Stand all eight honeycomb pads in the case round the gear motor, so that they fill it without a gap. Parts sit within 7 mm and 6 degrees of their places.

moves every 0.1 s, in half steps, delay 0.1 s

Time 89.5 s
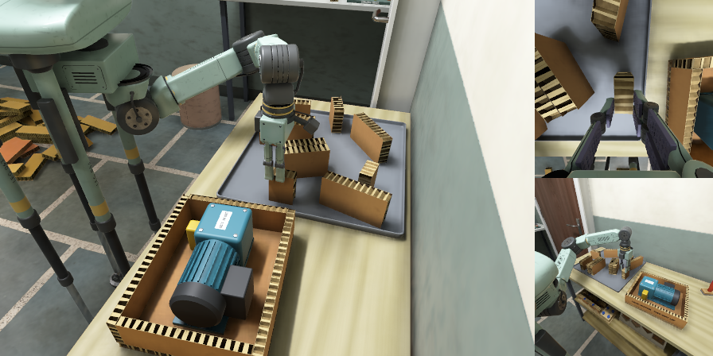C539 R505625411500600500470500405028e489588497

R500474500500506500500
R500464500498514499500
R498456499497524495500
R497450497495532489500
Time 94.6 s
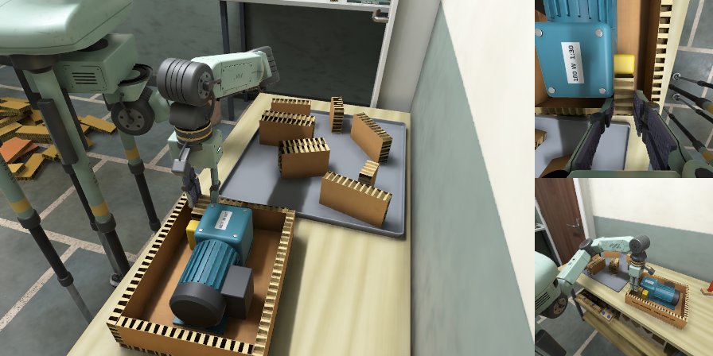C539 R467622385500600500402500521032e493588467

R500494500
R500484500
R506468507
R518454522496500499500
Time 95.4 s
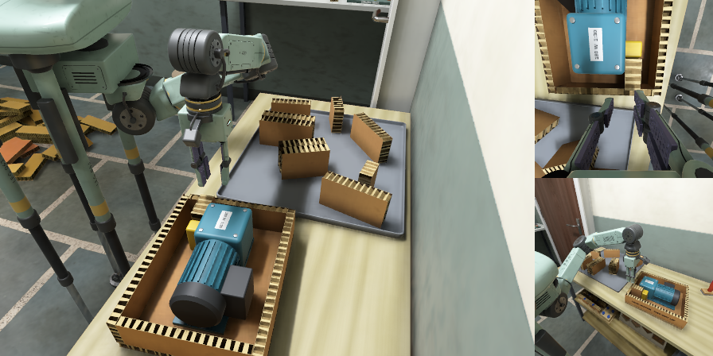C539 R474612393503600494402504519032e491584479

R575496590487496483504e477516619
R575498590493494479500e467508612
R575498592496494478500e459504605
R575500592501494479500e457506591
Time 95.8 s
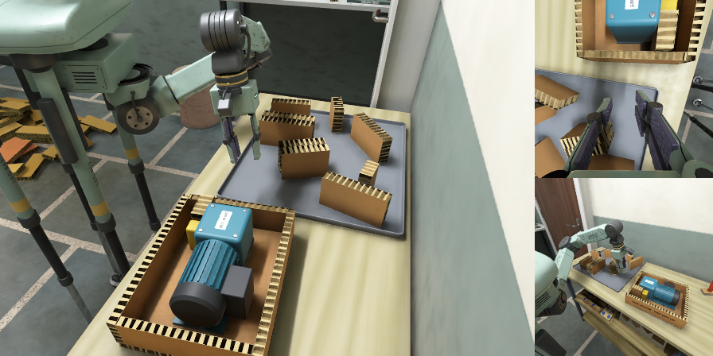C539 R487611409513598485402515516036e487587503

R575498590504494483504e454500580
R575500592507494488500e456502571
R576500594508494492503e458500560
R573500591509494494500e463504551
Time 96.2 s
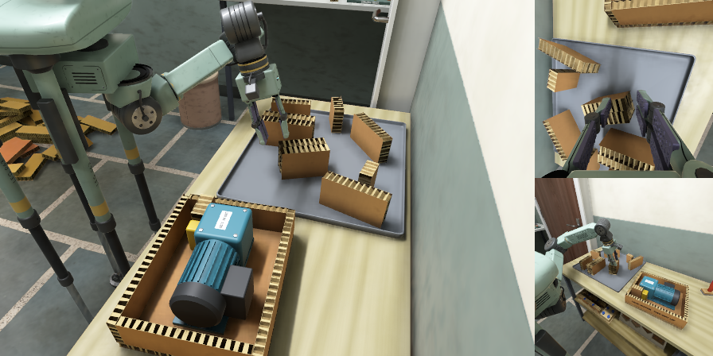C539 R505610431527595487405529512040e478588521

R573500591506494499500e460496545
R573502591503496505500e460492539
R573502593497496513500e471504532
R572502589492498517500e487518522
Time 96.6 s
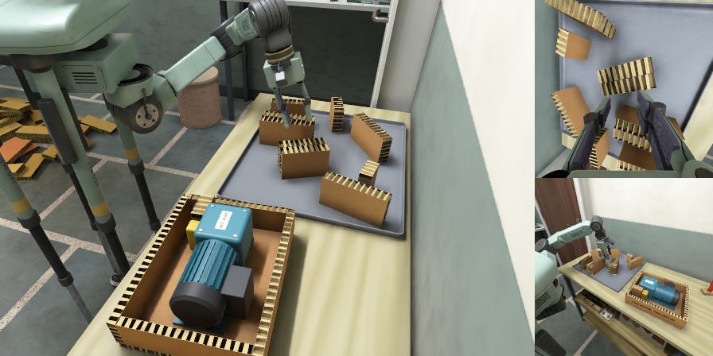C539 R520611449528596492405529510042e470588530

R573504591487498522500e486510518
R572504589482500525500e494508510
R573504591477500524500e508514500
R569508585475500523500e513510493
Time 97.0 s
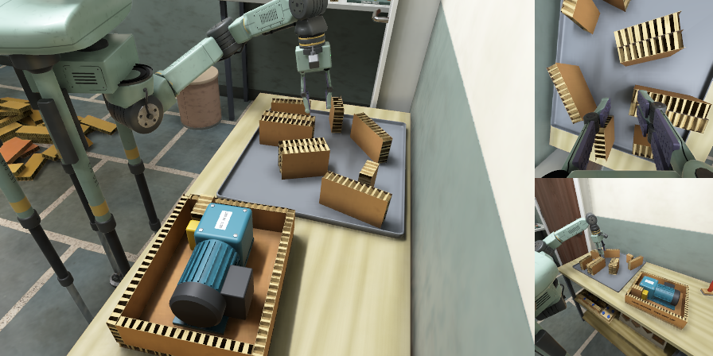C539 R535611468513598483401514507042e467590534

R566510580476498519500e519504485
R560508573481498513500
R545512555487500507500
R529516532
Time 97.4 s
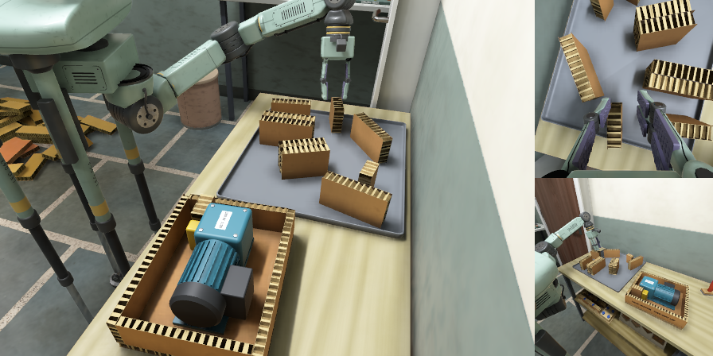C539 R548613485499594467400501505042e471593532

R514512513
hold
hold
R500500500500498500500
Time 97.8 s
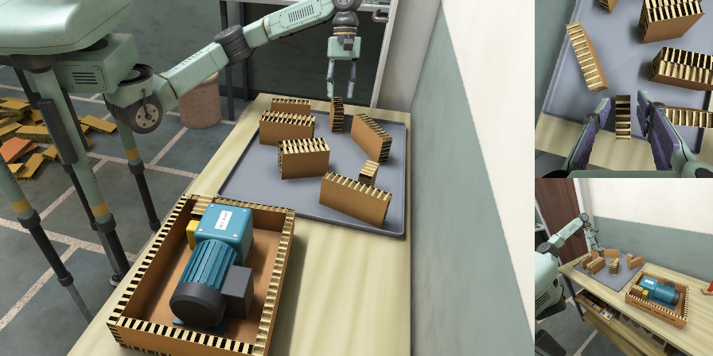C539 R552615490498594465400500505042e473594530

hold
hold
R501506498
R501512498
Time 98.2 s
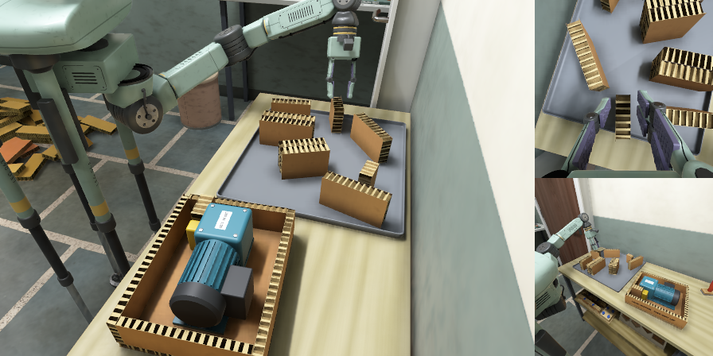C539 R552615490498594465400500504042e473594530

R502522500
R502528500
R500532500
R500532500
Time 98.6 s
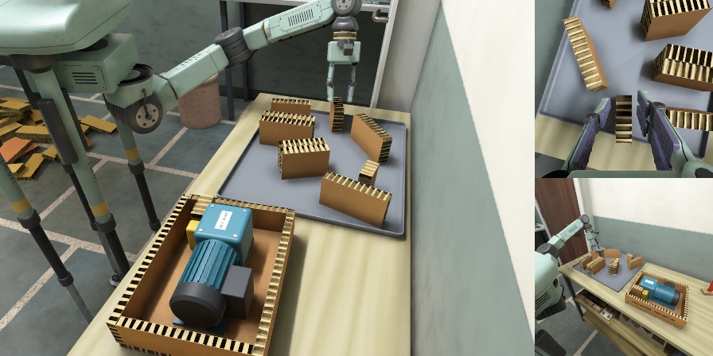C539 R553619490498594465400500504042e472596531

R500524500
R500516500
R500508500
hold
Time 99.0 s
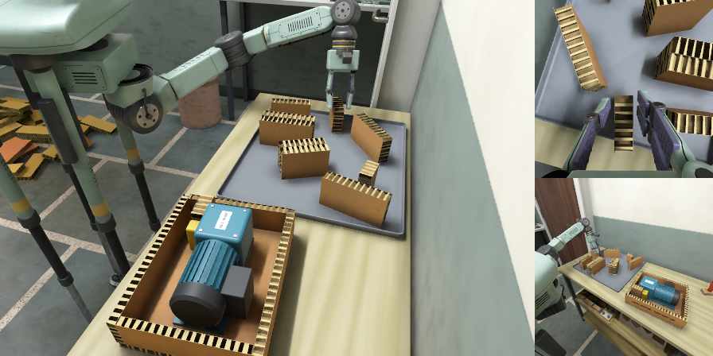C539 R553624490498594465400500504042e472599533

hold
R500500500500500500480
hold
hold
hold
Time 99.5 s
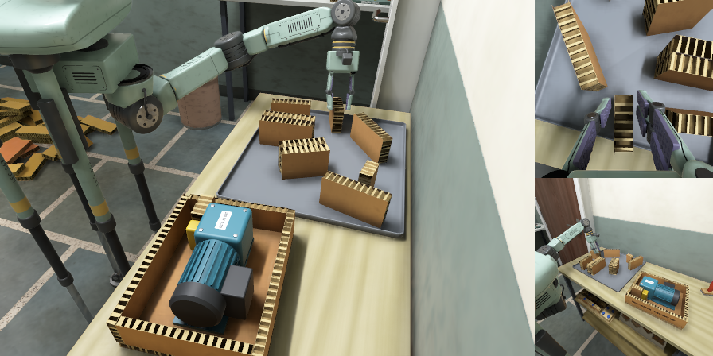C539 R553624490498594465400500504038e472600533

hold
hold
R500494500
R500482500
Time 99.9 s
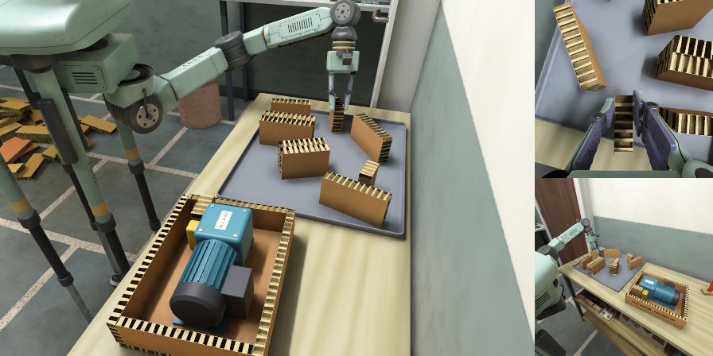C539 R553625490498594465400500504028e472600533

R500460498
R497436495503502497500
R488416485509502494500
R474406470512502489500
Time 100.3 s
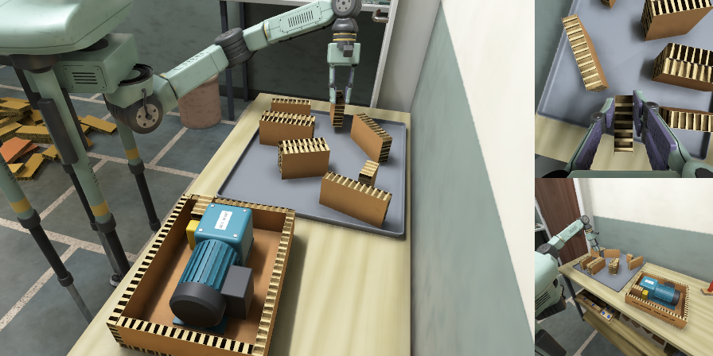C539 R553619490498594465400500504028e473595531

R461410452516500483500
R446424435520500480500
R436444421521500478500
R431464416521500478500
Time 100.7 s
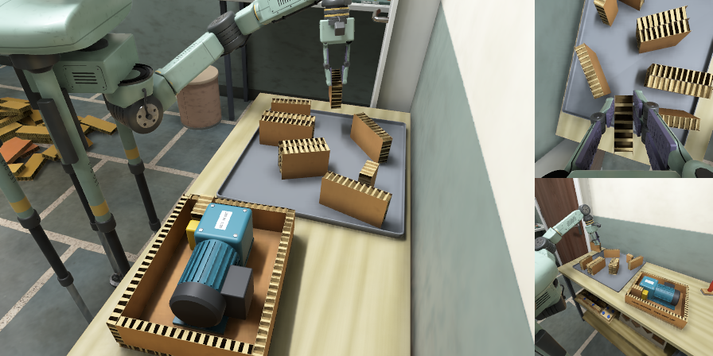C539 R547601483507596474401509505028e468583529

R428480411519500479500
R428492411516500481500
R427498409511502485500e503490489
R425500410505502488500e516498483
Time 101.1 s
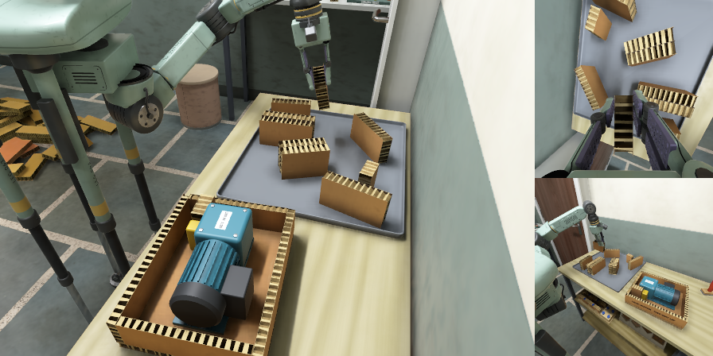C539 R531594463525596490404526508028e461574529

R427500409500504494500
R425500410498504499500
R425500408495504503500e536502462
R424502406493506504500e542506456
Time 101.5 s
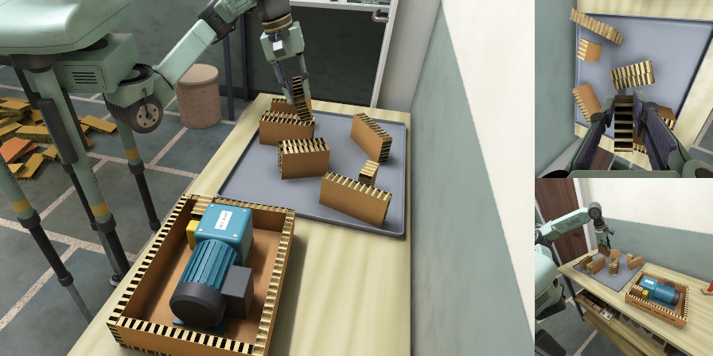C539 R515594444531595492406531511028e464572525

R426502405490506509500e538500453
R424500406488506511500e540502448
R422500406486506516500e549516442
R422502406485508520500e545516443
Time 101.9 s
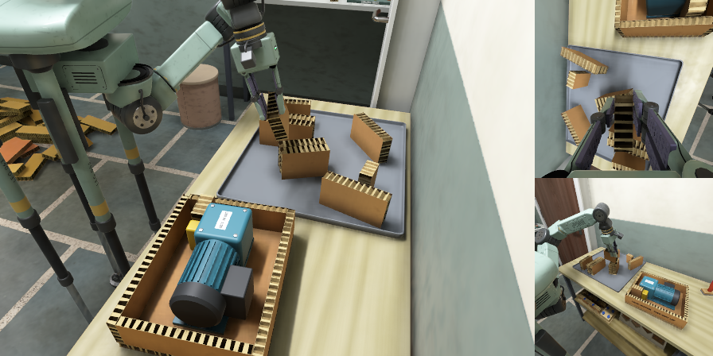C539 R500594425526596486405528512028e472572515

R425502408483508523500e533506444
R425500408483508523500e539516436
R425500408485506522500e547526426
R424502406487508522500e540520422
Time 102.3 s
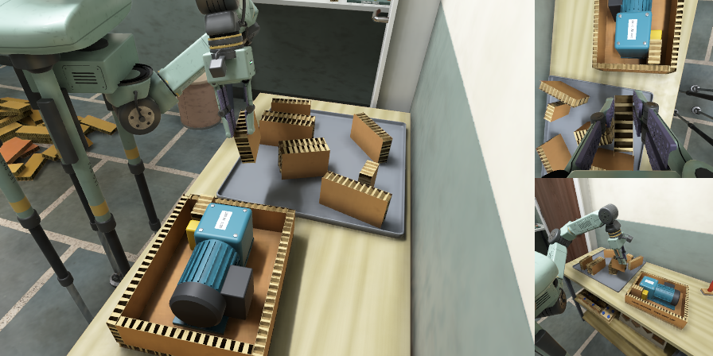C539 R483594406511596474402515515028e480574503

R422504406490508519500e533518413
R423504408491506515500e530520406
R428506411493504512500e520510410
R436508421496504507500e513510414
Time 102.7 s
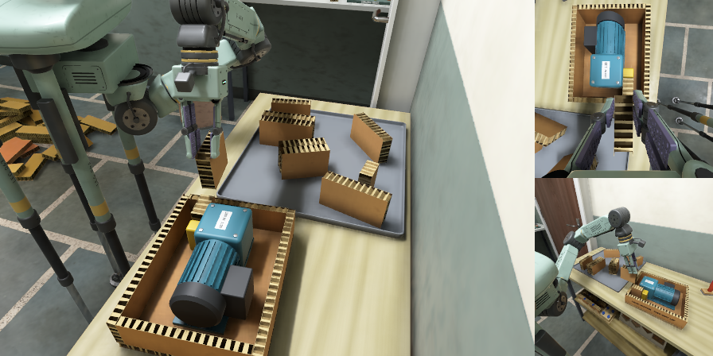C539 R468595386497595468402503519028e488578485

R450508441e510516427
R470510462e507514453
R487506481498500500500
R494502493
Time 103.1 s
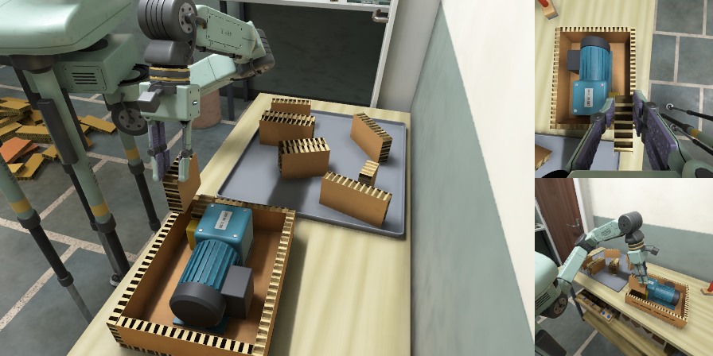C539 R457596373493594466402500521028e490580470

hold
hold
hold
R500508500
R500516500
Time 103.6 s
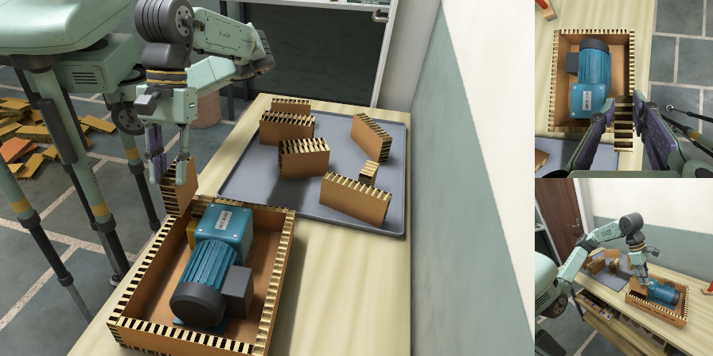C539 R456597373493594466402500521028e490580469

R500524502
R500530502
R502538500
R501544498
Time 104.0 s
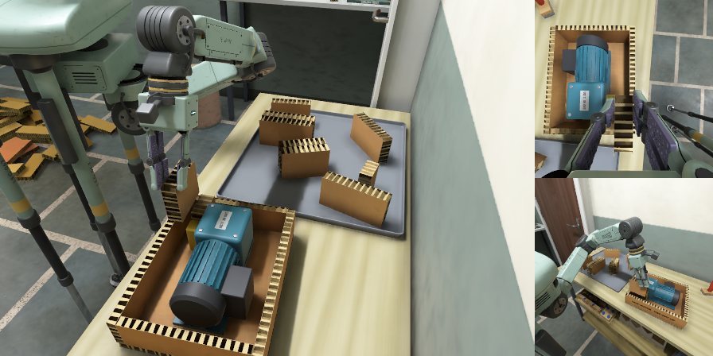C539 R456601373493594466402500521028e491582470

R500552500
R500560502
R502562501
R500560500
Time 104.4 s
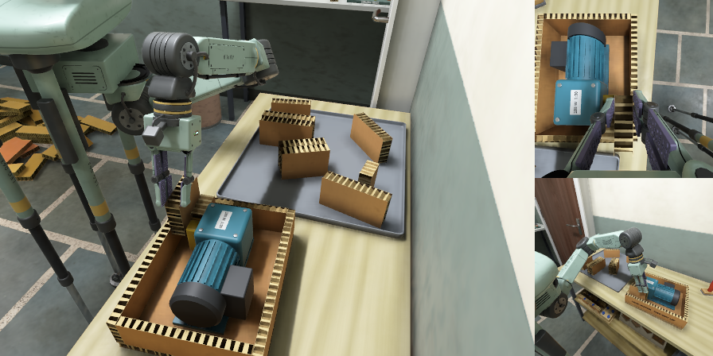C539 R456612373493594466402500521028e493587472

R500544500
R500528500
hold
R500504502
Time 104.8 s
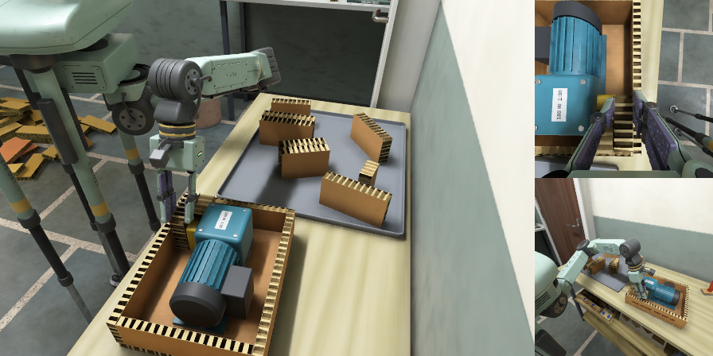C539 R456621373493594466402500521028e494591473

hold
hold
R500500500500500500510
R500500500500500500505
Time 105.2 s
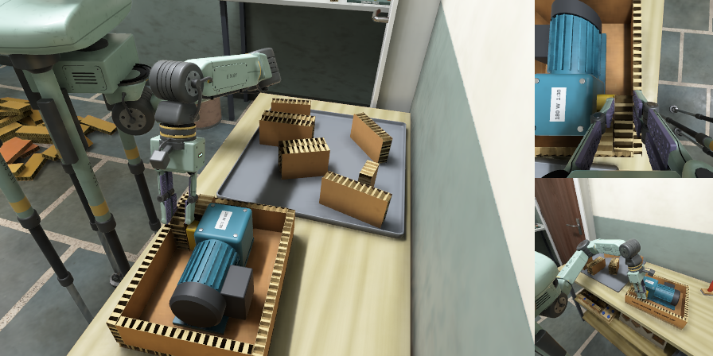C539 R457622373493594466402500521028e494591473

hold
hold
R500498500
R500490500
R500476500
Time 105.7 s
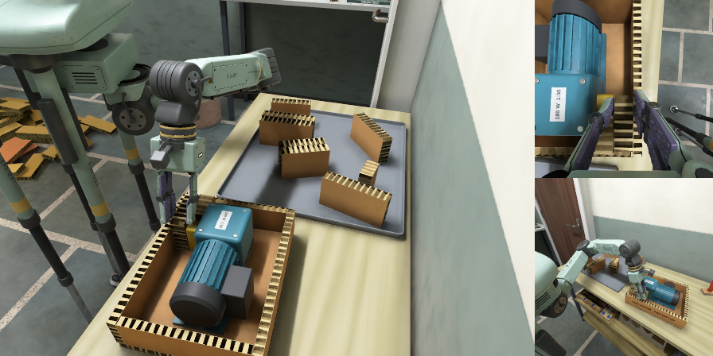C539 R457622373493594466402500521033e494591473

R507454504500498500500
R520440513500496500500
R548450533501492498500
R577466550504488493500e496496549
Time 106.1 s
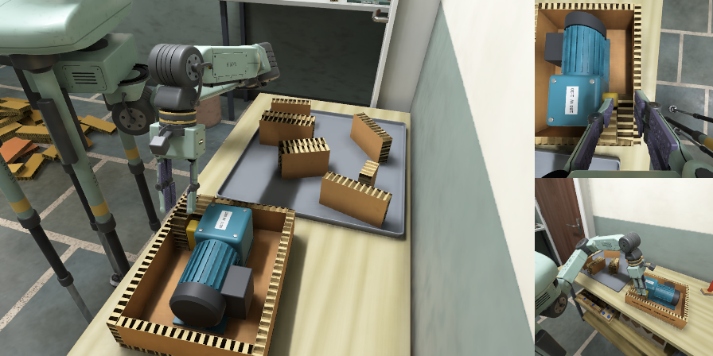C539 R458613374493594465402500520033e493588474

R594482561505486488500
R599490565506486484503
R595498566510486481500
R597498566512484481503
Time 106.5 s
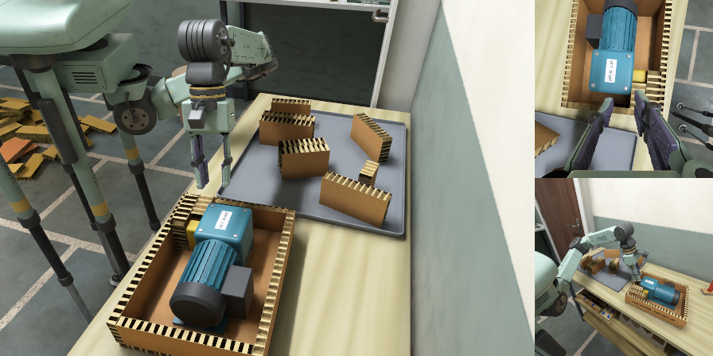C539 R476608386503595468401507511035e492587486

R599500563512484481500
R599500565512484481500
R595500566512484482500
R595500566511484485504
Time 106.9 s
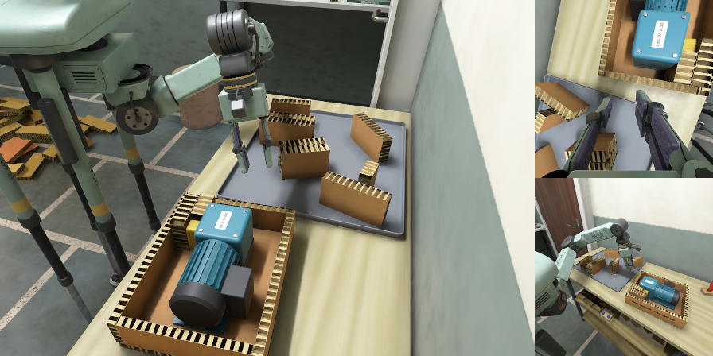C539 R493608397517595475402518502037e488585496

R597500566508484490500e490508535
R597500564504486493500
R599500563501486496500
R597500564500488498500
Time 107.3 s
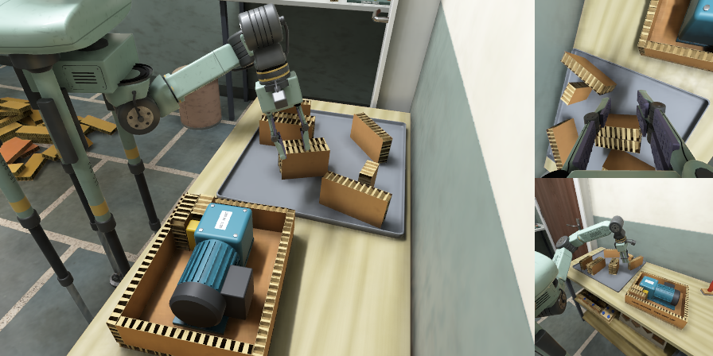C539 R516608413528595484404527492041e486586504

R593502565497488503500
R595502564494490508503
R595502564488490511500
R592504561485492514500
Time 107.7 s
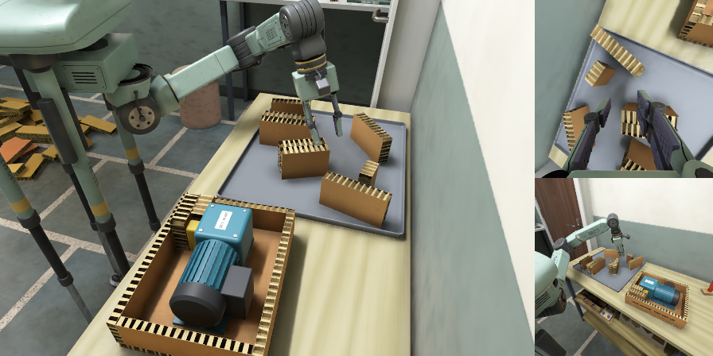C539 R536608426527595484404524483042e485590509

R594506563482490517500
R594508561480492518500
R594510561481492515500
R592510559483492513500
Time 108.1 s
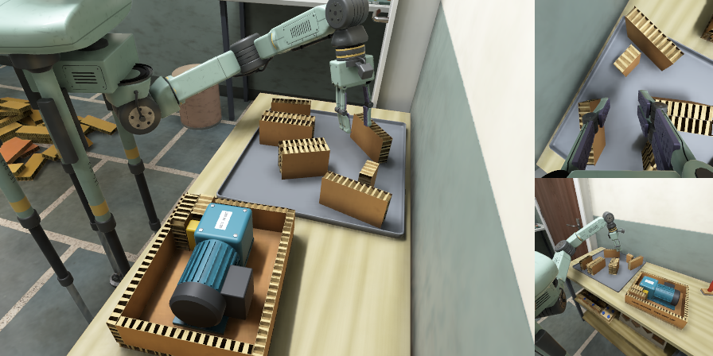C539 R555609439516595474404510475044e487594509

R582514553487490507500
R567518543492492502500
R546520527496494501500
R526518512
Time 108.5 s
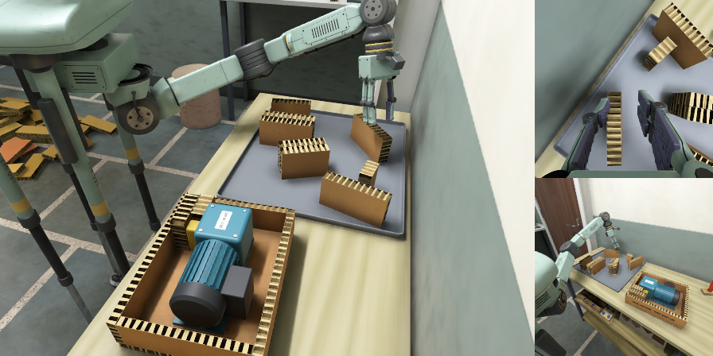C539 R572612451511593465405500469044e490595502

R511512501
hold
hold
hold
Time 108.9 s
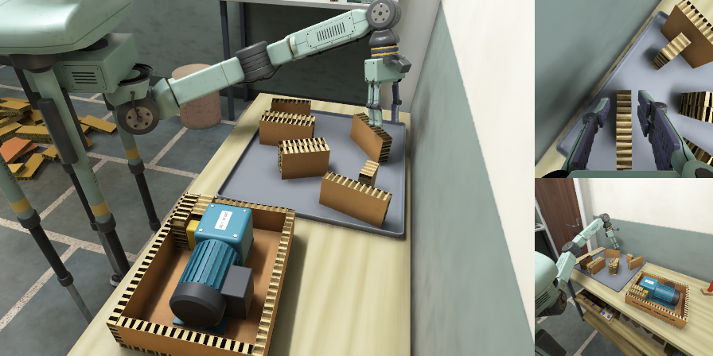C539 R575615453511593465405499468044e491596501

hold
hold
R500498500
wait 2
R500500498
hold
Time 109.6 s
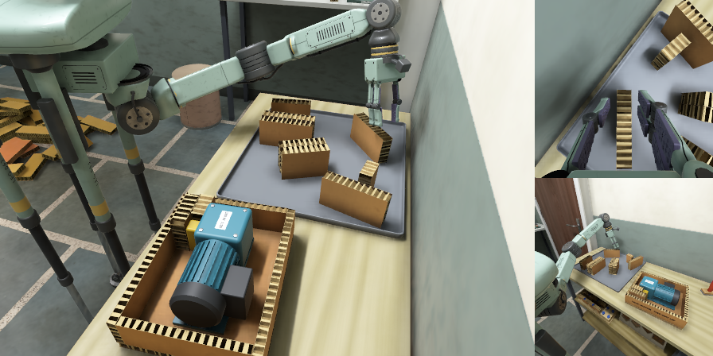C539 R575615453511593465405500468044e491596501

hold
R500506500
R500512500500500500497
R500522500
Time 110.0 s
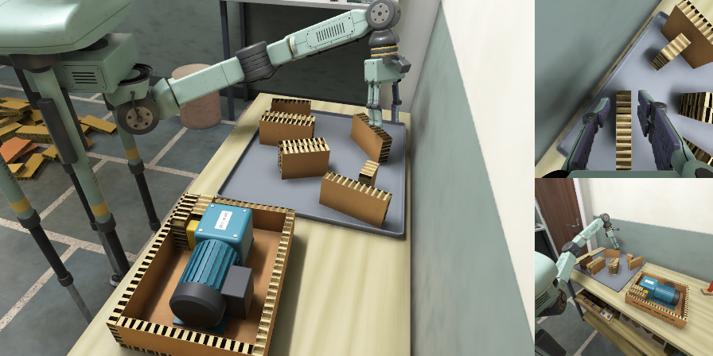C539 R575616452511593465405500468044e491596501

R500530500500500500497
R500534500
R500532500
R499524502
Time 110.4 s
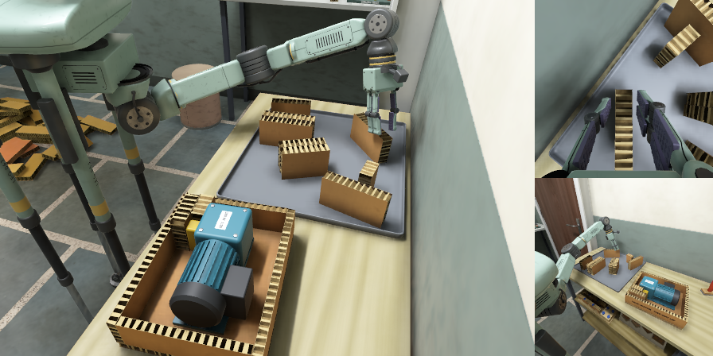C539 R575621452511593465405500468041e491600503

R500516500
R500508500
hold
hold
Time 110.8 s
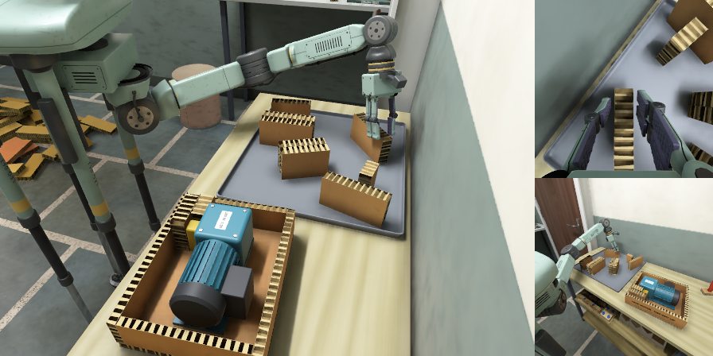C539 R575625452511593465405500468041e491602505

R500500500500500500481
hold
hold
hold
hold
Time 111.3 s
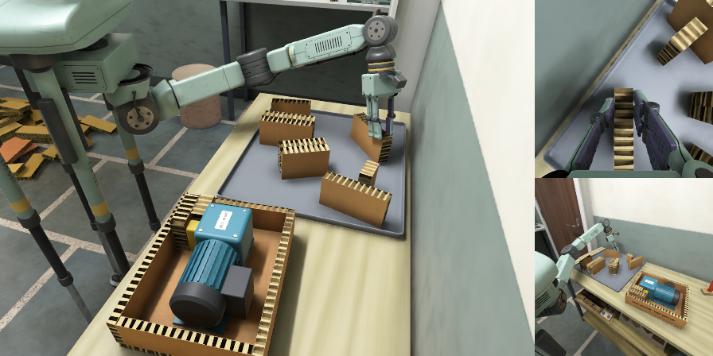C539 R575625452511593465405500468029e491602505

hold
R500498500
R500490500
R500476498500498500500
R497452497503492497500
